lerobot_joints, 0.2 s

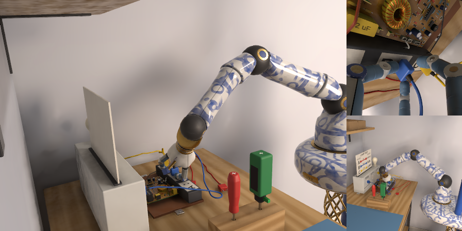R joints 25 57 33 78 107 -73 -57, 608 -208 63, -2 -62 -79, 1 -79 62, 38, tips 0 -18 142, 26 16 147, -27 17 147. Torso joints 526. Base. Camera 1014 660 520, -42 -87 -26, -89 44 -6
{"j1.pos": 25.4, "j2.pos": 57.3, "j3.pos": 33.5, "j4.pos": 78.3, "j5.pos": 107.4, "j6.pos": -72.8, "j7.pos": -56.8, "grip.pos": 27, "thumb_x.pos": 0.0, "thumb_y.pos": -18.1, "thumb_z.pos": 141.7, "index_x.pos": 26.4, "index_y.pos": 15.6, "index_z.pos": 146.6, "middle_x.pos": -27.0, "middle_y.pos": 16.7, "middle_z.pos": 146.7, "t1.pos": 526.3, "forward.pos": 0.0, "left.pos": 0.0, "turn_left.pos": 0.0}

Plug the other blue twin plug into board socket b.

{"j1.pos": 25.2, "j2.pos": 57.5, "j3.pos": 33.4, "j4.pos": 78.1, "j5.pos": 107.5, "j6.pos": -73.0, "j7.pos": -56.9, "grip.pos": 41, "thumb_x.pos": 0.0, "thumb_y.pos": -49.1, "thumb_z.pos": 149.7, "index_x.pos": 26.6, "index_y.pos": 16.0, "index_z.pos": 147.1, "middle_x.pos": -27.3, "middle_y.pos": 17.2, "middle_z.pos": 146.6, "t1.pos": 525.7, "forward.pos": 0.1, "left.pos": 0.1, "turn_left.pos": 0.0}
